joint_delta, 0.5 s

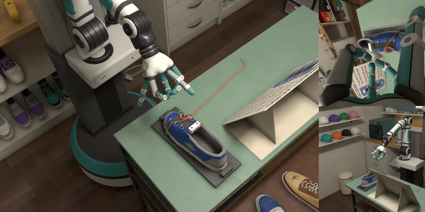R joints -2 -15 125 -12 30 -103, 559 -8 224, 64 -8 -76, -27 90 -33, 13, tips 0 -14 133, 109 -35 133, 9 12 133, -8 11 132, -113 -37 129. Torso joints 564. Base. Camera 1087 -420 1114, -48 33 -81, 66 75 -8

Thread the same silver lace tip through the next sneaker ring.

R574563443742584615501t500500500i504499496m500500499r500500500l500500500 B500500500
